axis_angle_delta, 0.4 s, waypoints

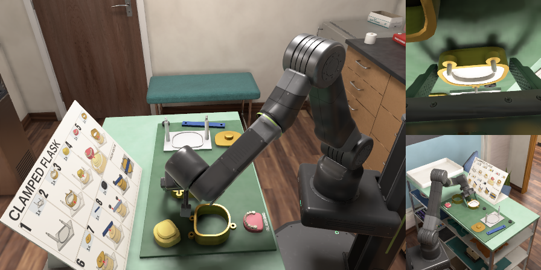R 531 242 32, 15 -55 -82, 96 27 0, 110. Base. Camera 353 864 652, 17 -81 -56, -98 -19 -2

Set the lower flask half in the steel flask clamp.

position: 0.0 0.0 0.0; rotation: 0.82 0.57 0.00 0.4; gripper: 7.0
base: 0.0 0.0 0.0
